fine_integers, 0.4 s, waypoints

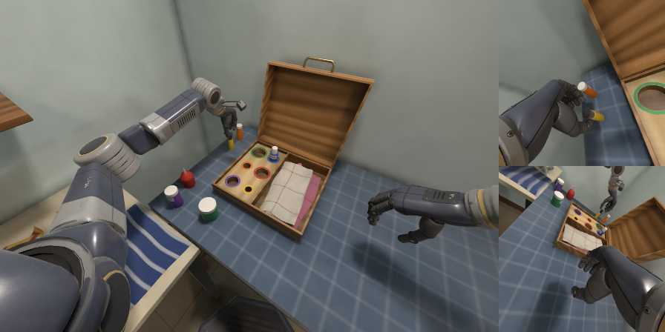R 337 -247 163, 0 0 -100, 57 82 0, 41, tips 15 19 124, 21 75 125, 4 75 125, -13 75 122, -27 78 109. L 706 217 101, 0 0 -100, -100 10 0, 41, tips 15 -19 125, 21 -75 125, 4 -75 125, -13 -75 122, -28 -77 109. Base. Head 11 46. Camera 112 15 531, 68 14 -72, 20 -98 0
33655,-24687,16312,-9444,-29915,20,4111,1453,1874,12423,2105,7491,12519,402,7479,12541,-1270,7530,12176,-2746,7757,10927,70610,21734,10052,-21087,23271,-19,4069,1516,-1895,12455,2096,-7471,12543,372,-7456,12536,-1253,-7527,12199,-2760,-7675,10929,0,0,0,1990,8003

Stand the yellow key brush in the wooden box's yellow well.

33677,-24682,16303,-9444,-29912,25,4130,1466,1874,12424,2101,7497,12516,405,7485,12537,-1267,7535,12172,-2740,7750,10925,70608,21727,5691,-21096,23270,-19,4120,1520,-1808,12454,2126,-7403,12545,366,-7533,12543,-1258,-7582,12195,-2736,-7740,10930,0,15,5,1994,8003
